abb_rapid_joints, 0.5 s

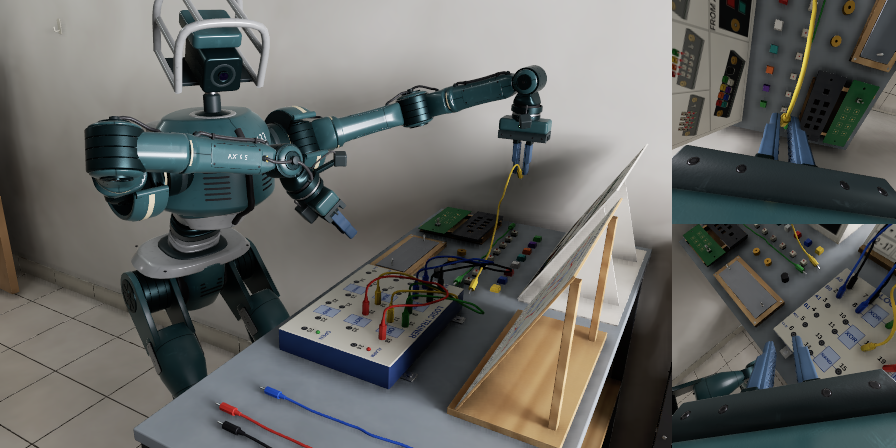R joints 117 26 -105 118 97 -38 19, 379 75 147, 17 63 -76, 97 -25 1, 22. L joints 117 63 -100 55 91 -108 -83, 470 566 198, 0 2 -100, -96 -28 -1, 11. Torso joints 267. Base. Camera 1209 -728 600, -68 64 -36, 68 73 0
T_ROB_R: MoveAbsJ [116.7,26.1,-104.9,118.5,97.1,-37.5,18.8], vmax, fine, tool0;
T_ROB_R: g_MoveTo 22.4;
T_ROB_L: MoveAbsJ [117.2,63.2,-100.3,55.0,90.5,-108.2,-83.2], vmax, fine, tool0;
T_ROB_L: g_MoveTo 11.4;
Set_torso [266.9];
Set_base [0.0,0.0,0.0];

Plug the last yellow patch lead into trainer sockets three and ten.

T_ROB_R: MoveAbsJ [116.7,26.1,-104.9,118.5,97.2,-37.6,18.8], vmax, fine, tool0;
T_ROB_L: MoveAbsJ [117.0,63.9,-94.8,62.6,109.3,-104.5,-62.0], vmax, fine, tool0;
T_ROB_L: g_MoveTo 0.2;
